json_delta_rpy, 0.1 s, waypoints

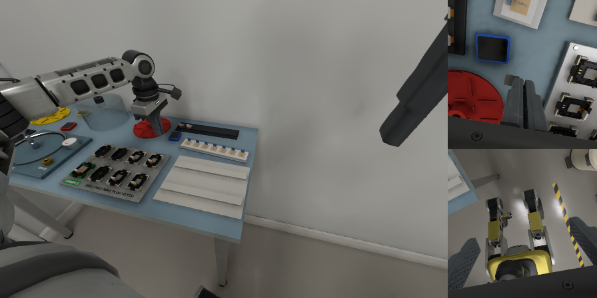R 267 -97 334, 0 0 -100, 0 -100 0, 110. L 453 435 62, 1 1 -100, -98 -19 -1, 2. Base. Head 25 42. Camera 116 35 407, 67 31 -67, 42 -91 0

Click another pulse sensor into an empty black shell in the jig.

{"right": {"position": {"x": -0.1, "y": 0.3, "z": 0.4}, "rotation": {"roll": 0.0, "pitch": -0.1, "yaw": 0.0}}, "left": {"position": {"x": -61.1, "y": 38.8, "z": 0.4}, "rotation": {"roll": -0.4, "pitch": 0.7, "yaw": 0.0}, "grip": 0.00}, "base": {"forward": -0.1, "left": 0.0, "turn_left": 0.0}, "head": {"pan": -0.3, "tilt": -0.1}}
